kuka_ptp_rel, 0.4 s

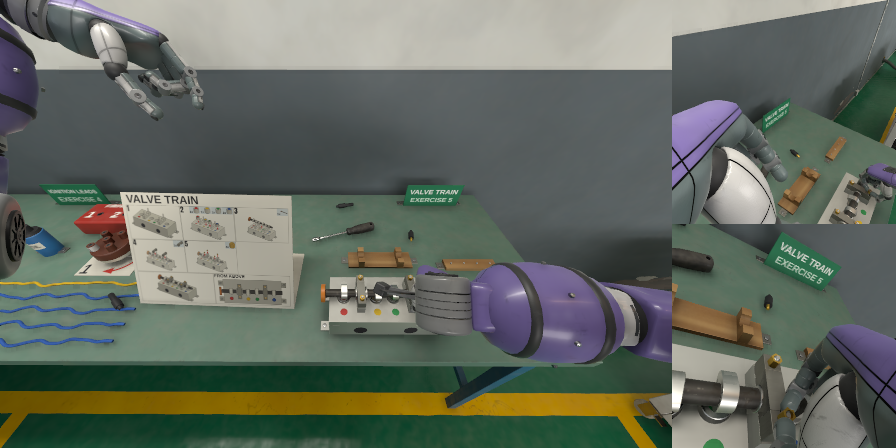R joints 71 52 -89 134 21 -100 109, 374 -182 109, 4 -2 -100, 88 -48 5, 0, tips 17 36 106, 19 56 108, 7 45 63, -11 43 56. L joints 90 41 -20 73 102 -111 13, 462 224 488, -40 -49 -77, -77 64 0, 25, tips 15 -19 125, 15 -75 125, 6 -43 74, -10 -40 66. Torso joints 513. Base. Head 0 42. Camera 117 0 575, 74 0 -67, 0 -100 0

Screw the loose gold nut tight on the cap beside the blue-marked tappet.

R: PTP_REL {A1 3.54, A2 10.78, A3 -4.30, A4 1.74, A5 -1.85, A6 25.61, A7 -21.82}
R: GRIP(4.6)
R: SET_thumb({thumb_x 0.0, thumb_y -6.5, thumb_z 1.4})
R: SET_index({index_x -0.2, index_y 5.1, index_z 0.6})
L: GRIP(24.9)
